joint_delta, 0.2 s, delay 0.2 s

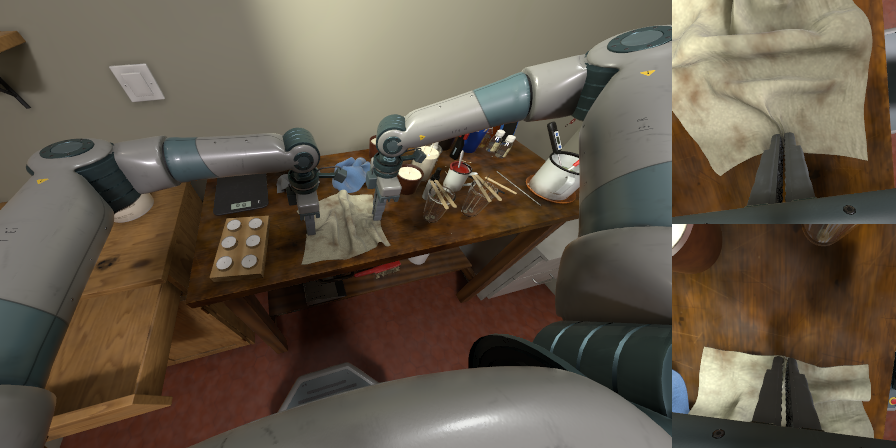R joints 109 44 -125 115 -86 66 -16, 543 -256 162, 0 0 -100, -99 14 0, 5. L joints 87 11 -95 99 86 -86 -3, 538 -50 161, 0 0 -100, -100 4 0, 4. Torso joints 709. Base. Head -14 50. Camera 128 -20 676, 62 -16 -77, -25 -97 0

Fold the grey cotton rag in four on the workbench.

R552518515517548539475495 L536507531513542468509496 B500500500 E500500
